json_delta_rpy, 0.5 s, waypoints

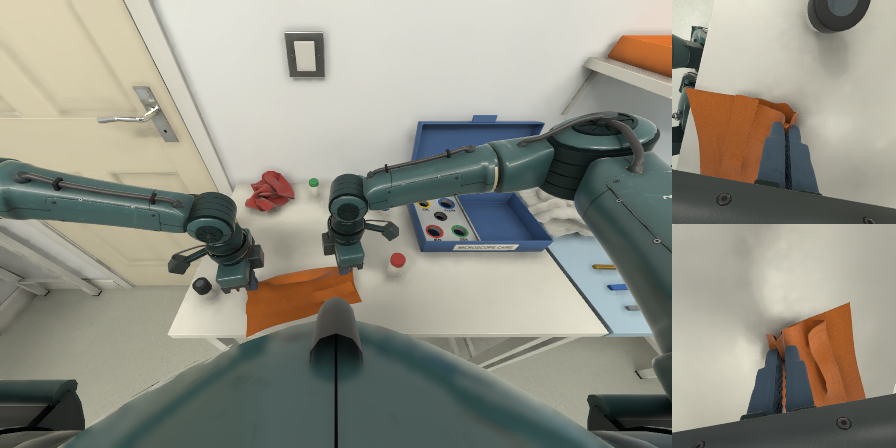R 382 -16 38, -1 2 -100, -98 -19 1, 5. L 343 184 37, 0 0 -100, 98 18 0, 2. Base. Head 0 48. Camera 108 0 491, 67 0 -74, 0 -100 0

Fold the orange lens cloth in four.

{"right": {"position": {"x": -23.8, "y": -9.6, "z": 63.7}, "rotation": {"roll": -0.4, "pitch": 0.2, "yaw": -4.3}, "grip": 0.00}, "left": {"position": {"x": -7.0, "y": -6.3, "z": 63.4}, "rotation": {"roll": -0.1, "pitch": 0.2, "yaw": -4.3}, "grip": 0.01}, "base": {"forward": -0.2, "left": 0.2, "turn_left": 0.0}, "head": {"pan": -0.1, "tilt": -0.1}}
